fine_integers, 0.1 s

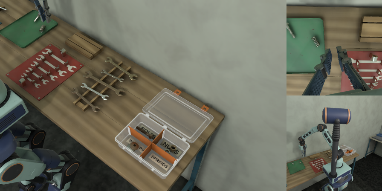R 492 271 921, 0 -1 -100, 29 -96 0, 17. Base. Camera -140 -866 1851, 48 40 -79, 64 -77 0
49219,27062,92052,31035,4573,-68,1739,0,0,0

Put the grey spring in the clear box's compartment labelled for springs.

50128,32089,91852,30740,6467,54,1740,2,-1,0
